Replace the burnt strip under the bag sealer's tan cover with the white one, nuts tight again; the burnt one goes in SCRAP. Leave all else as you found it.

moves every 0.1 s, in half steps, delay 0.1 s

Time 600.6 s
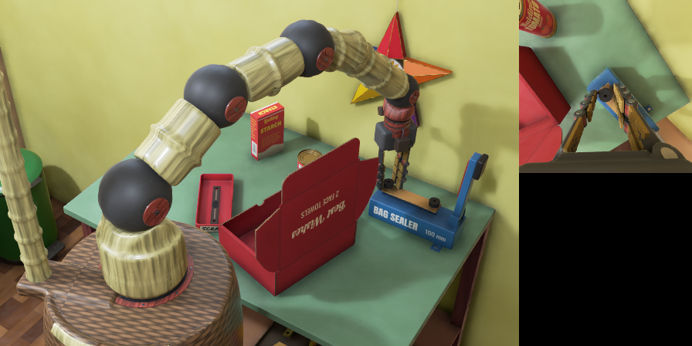C540 R578827634500600500591500541035e515696575

R497496498501380498500
R498496499500380500500
R497496498500380500500
R498496499502380501500
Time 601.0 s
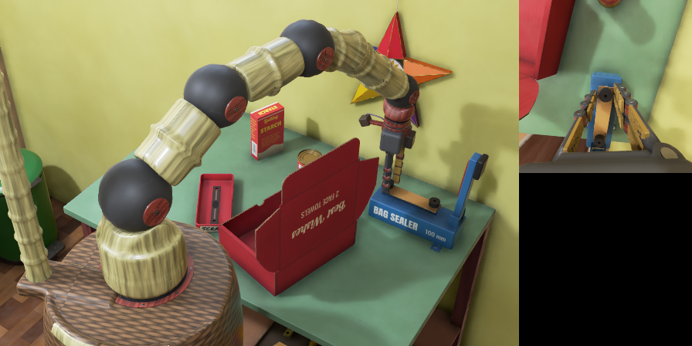C540 R578827634500600500531500595035e515696575

R497496498502382501500
R498496496500390500484
R498494496501430498500
hold
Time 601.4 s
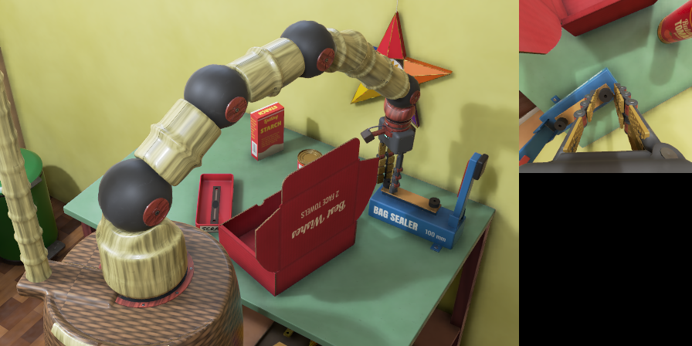C540 R578827634500600500452500588035e515696575

hold
R497496498500510500500
R498496499500546500500
R498496499500586500500
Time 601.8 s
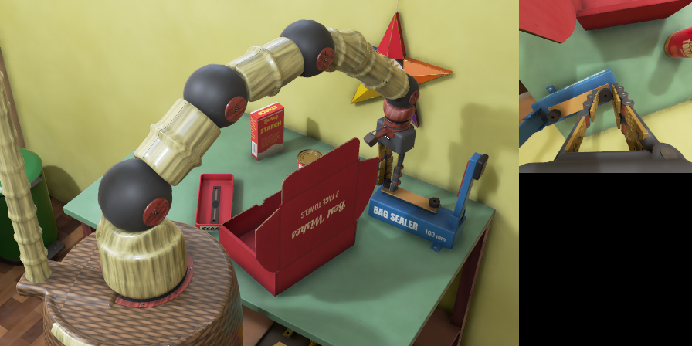C540 R578827634500600500446500584026e515696575

R498496499500612500500
R498496499500620500492
R498496499500620500500
R498496499500620500500
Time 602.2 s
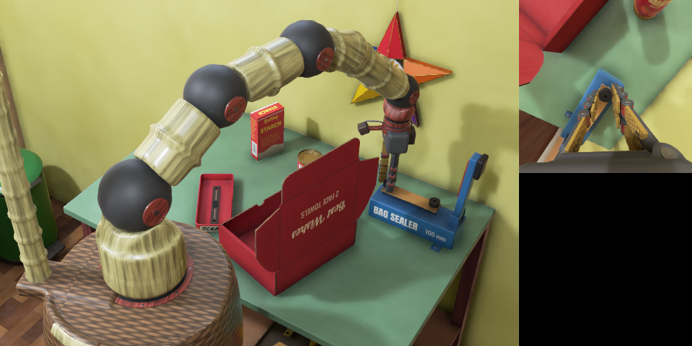C540 R578827634500600501509499600026e515696575

R499496497499620502500
R499496497499620502500
R499496497497620501500
R498496496497620501500
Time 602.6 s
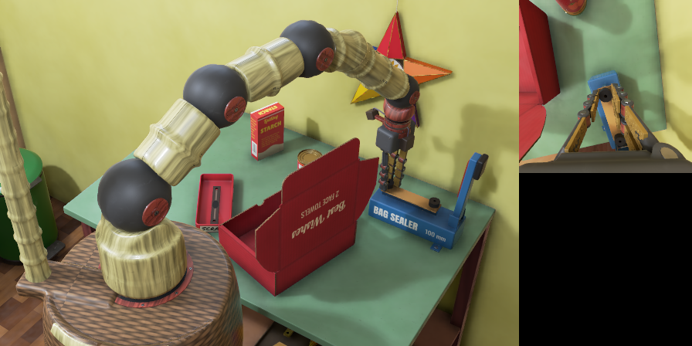C540 R578827634500600501580499560026e515696575

R498496496497618501500
R498496496499610502500
R498496496499572502500
hold
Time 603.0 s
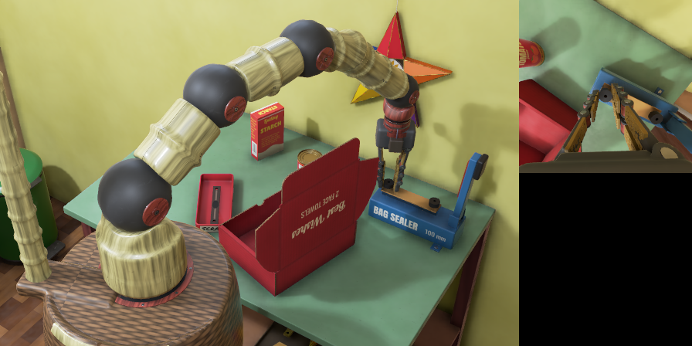C540 R578827634501600501599500484026e515696575

hold
hold
R498496496500500500510
hold
R498496496500498500500
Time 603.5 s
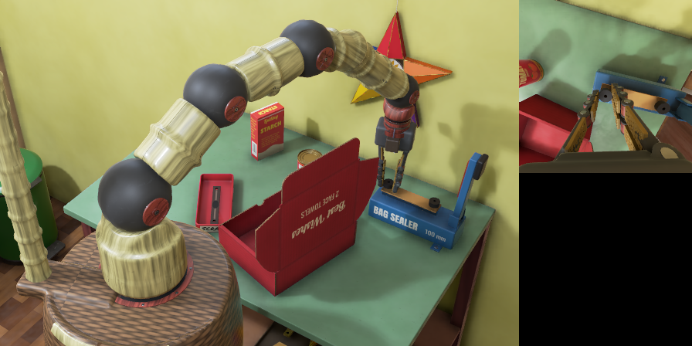C540 R578827634501600501596499470026e515696575

R498496496499488502500
R498496496500450500500
R497496498500410500500
R496496500500388500500
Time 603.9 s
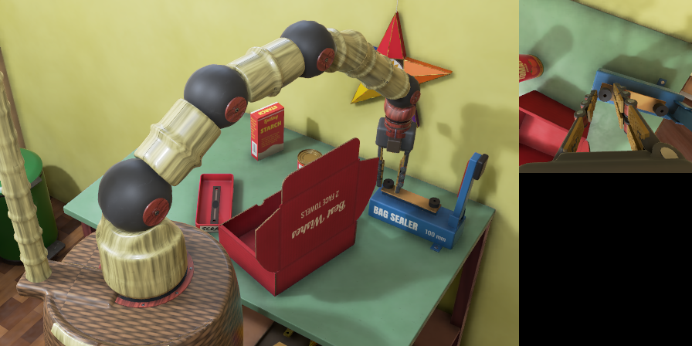C540 R578827634500600500599500483036e515696575

R496496500500382500500
R497496498503380499500
R497496498502380501500
R498496496500380500500
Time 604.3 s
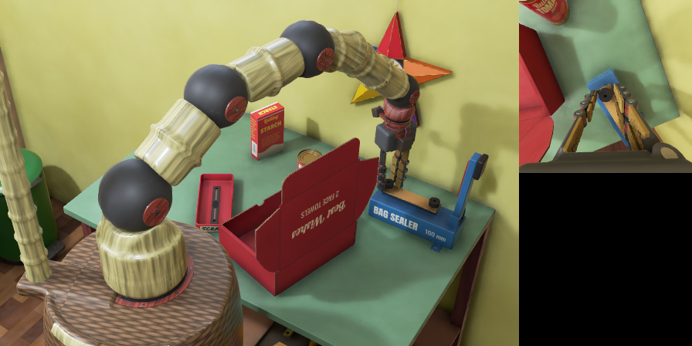C540 R578827634500600500581500559036e515696575

R498496499500380500500
R497496498503380499500
R497496498503380499500
R498496496500382500500
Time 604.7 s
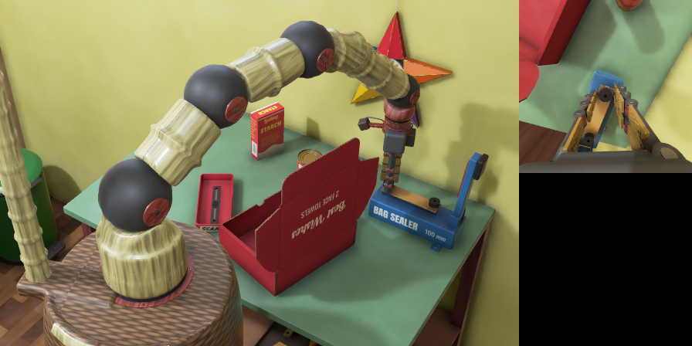C540 R578827634500600500510500599036e515696575

R498494499500390500483
R498494499500430500500
R497496498
hold
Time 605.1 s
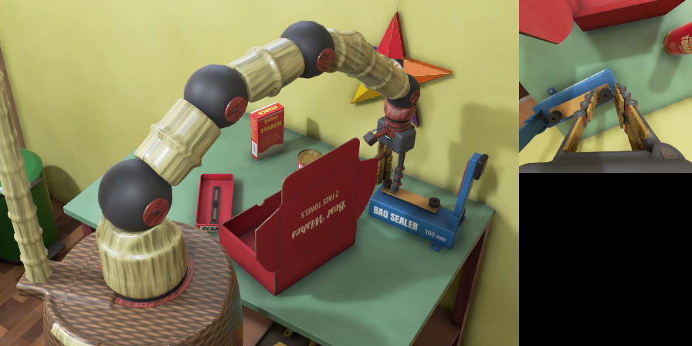C540 R578827634500600500442500581034e515696575

R497496498500510500500
R497496498500546500500
R497496498500588500500
R497496498500612500492
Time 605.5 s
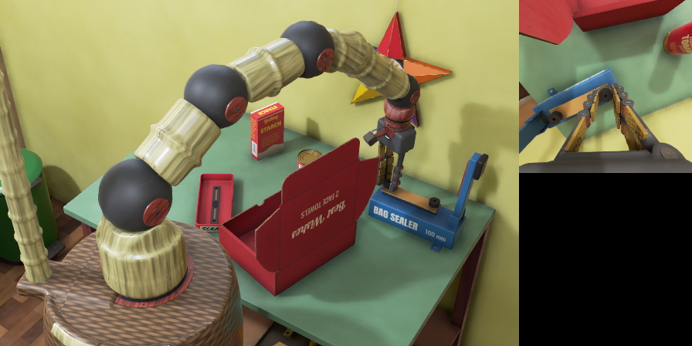C540 R578827634500600500452500587026e515696575

R497496498500618500500
R497496498498620499500
R497496498498620499500
R498496499498620499500
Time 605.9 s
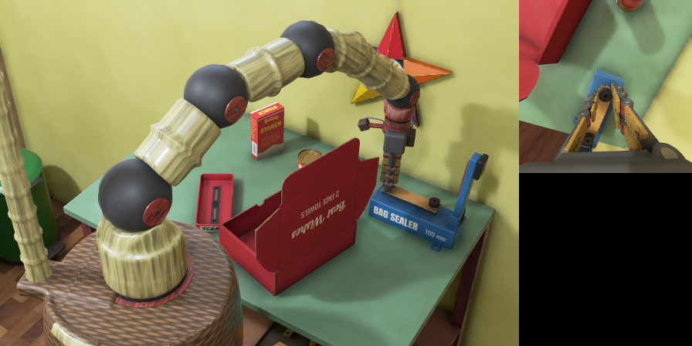C540 R578827634500600501529499596025e515696575

R498496499498620499500
R498496499497620501500
R498496499497620501500
R498496499499618502500
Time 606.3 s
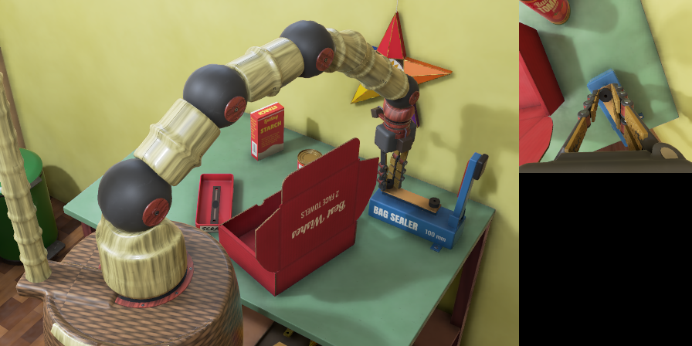C540 R578827634501600501591499542025e515696575

R498496499499610502510
R498496499500572500500
R499496497500530500500
hold
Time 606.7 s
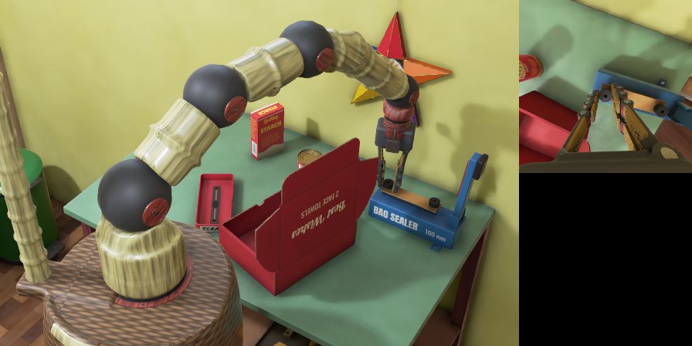C540 R578828634501600501596499473025e515696575

R497494498499488502500
R495496497500450500500
R497496498500412500500
R497496498500388500500
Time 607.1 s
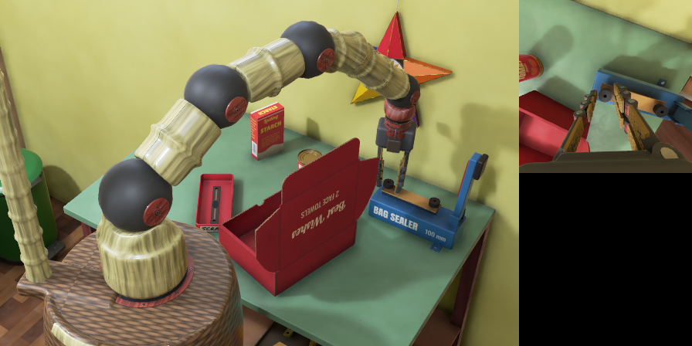C540 R578827634500600500599500483036e515696575

R497494498502382501500
R497496498502380501500
R498496496501380498500
R497496498501380498500
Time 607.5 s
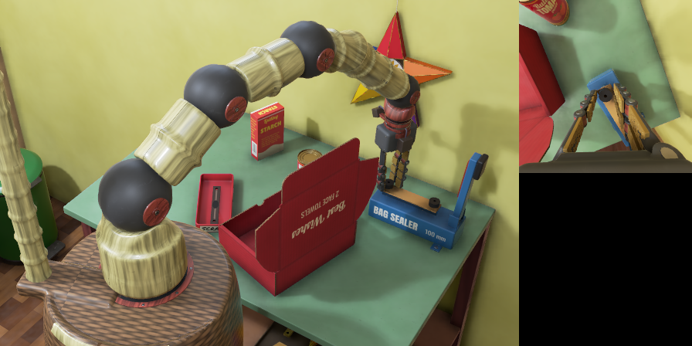C540 R578827634500600500581500559036e515696575

R497496498500380500500
R497494498502380501500
R498496499502380501500
R498496499500382500500
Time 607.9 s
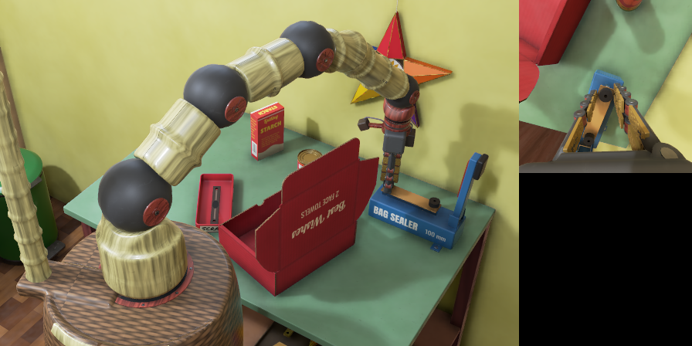C540 R578828634500600500510500599036e515696575

R497496498501390498483
R497494498501430498500
hold
hold
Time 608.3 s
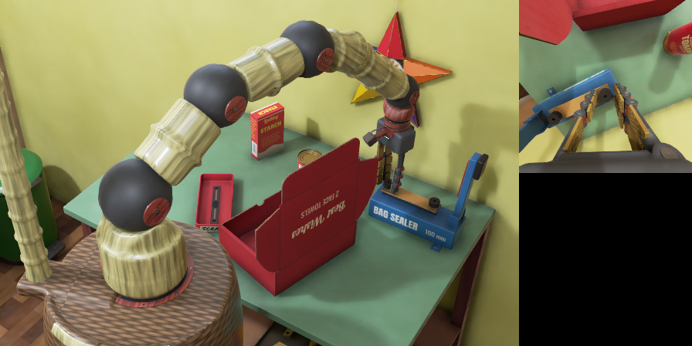C540 R578828634500600500443500582036e515696575

R498496499500510500500
R498496499500546500500
R498496499500586500500
R498496499500612500500
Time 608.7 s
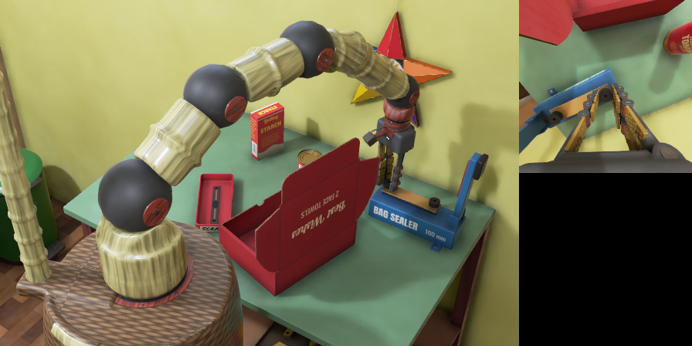C540 R578827634500600500452500588026e515696575

R498496499500620500491
R498496499500620500500
R498496499500620500500
R498496499498620499500
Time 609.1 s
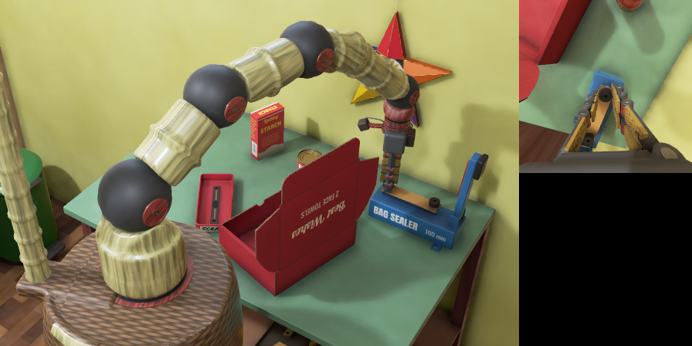C540 R578827634500600501539499592026e515696575

R498496499498620499500
R498496499499620502500
R498496499499620502500
R499496497499618502500
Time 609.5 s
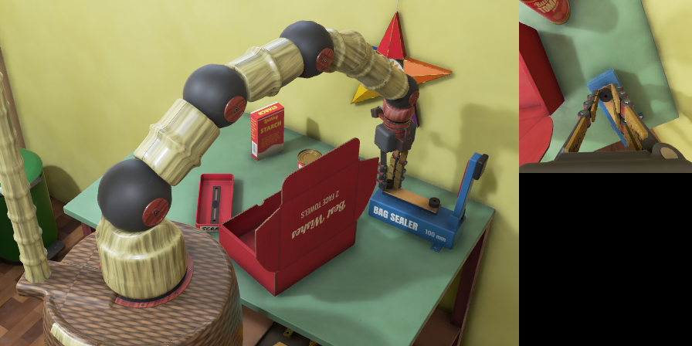C540 R578827634501600501591499542025e515696575

R499496497499610502500
R499496497499572502500
hold
hold
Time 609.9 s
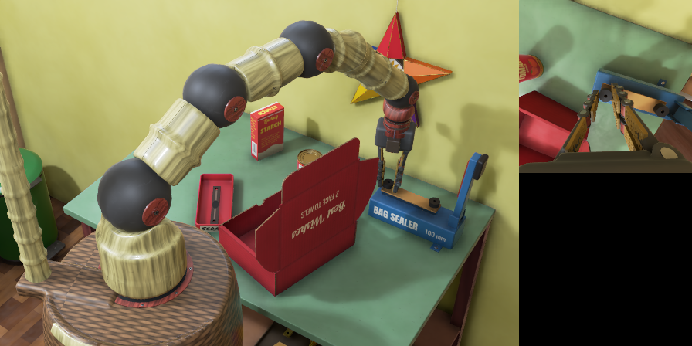C540 R578827634501600501596500473025e515696575

R498496496500500500500
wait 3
R499496497500500500510
hold
R499496497500498500500
R499496497500488500500
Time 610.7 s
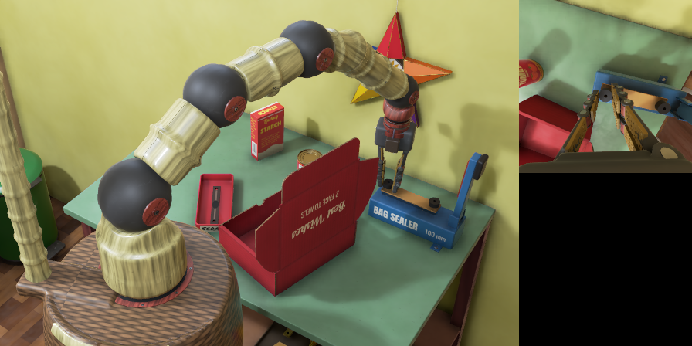C540 R578827634501600501595500470025e515696575

R498496496500450500500
R497496498500410500500
R494496499500388500500
R496496500500382500500
